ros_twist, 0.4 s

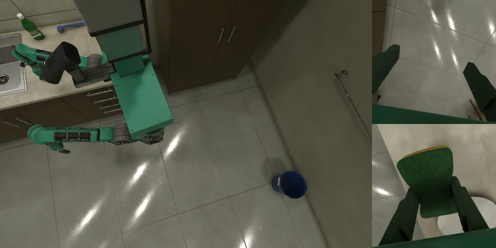R 524 -442 118, 1 0 -100, -5 -100 0, 46. L 508 79 172, 0 0 -100, 0 100 0, 104. Base. Camera 14 506 1392, -18 -22 -96, -92 38 9

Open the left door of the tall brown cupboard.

right_twist: {linear: {x: -0.202, y: 0.105, z: 0.000}, angular: {x: 0.00, y: -0.01, z: -0.50}}
right_gripper: {position: 0.044}
left_twist: {linear: {x: 0.000, y: 0.000, z: 0.000}, angular: {x: 0.00, y: 0.00, z: 0.00}}
left_gripper: {position: 0.104}
cmd_vel: {linear: {x: 0.000, y: 0.000}, angular: {z: 0.000}}
